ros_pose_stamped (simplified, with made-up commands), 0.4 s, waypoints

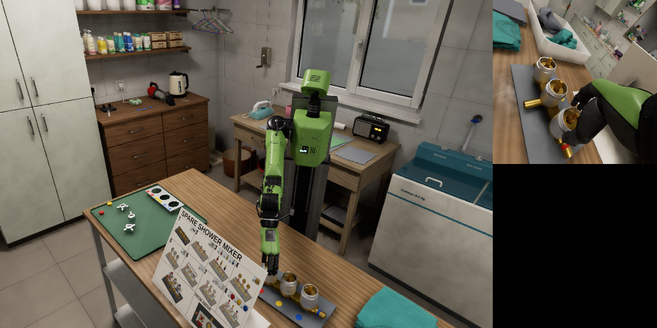R 736 -84 923, 1 -2 -100, 98 19 1, 56, tips 16 10 124, 24 81 126, 6 81 125, -11 42 57. Base. Camera 1582 -23 1775, -87 -17 -47, -21 98 3
pose: {position: {x: 0.7357, y: -0.0836, z: 0.9232}, orientation: {x: 0.635, y: 0.773, z: -0.004, w: 0.010}}
gripper: {position: 0.0561}
thumb: {thumb_x: 0.0156, thumb_y: 0.0099, thumb_z: 0.1245}
index: {index_x: 0.0241, index_y: 0.0812, index_z: 0.1259}
middle: {middle_x: 0.0055, middle_y: 0.0809, middle_z: 0.1253}
ring: {ring_x: -0.0107, ring_y: 0.0422, ring_z: 0.0565}
base: {forward: 0.0000, left: 0.0000, turn_left: 0.000}

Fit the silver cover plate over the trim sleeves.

pose: {position: {x: 0.7359, y: -0.0838, z: 0.9572}, orientation: {x: 0.643, y: 0.766, z: -0.002, w: 0.005}}
gripper: {position: 0.0706}
thumb: {thumb_x: 0.0153, thumb_y: 0.0005, thumb_z: 0.1245}
index: {index_x: 0.0241, index_y: 0.0927, index_z: 0.1258}
middle: {middle_x: 0.0064, middle_y: 0.0925, middle_z: 0.1253}
ring: {ring_x: -0.0100, ring_y: 0.0406, ring_z: 0.0656}
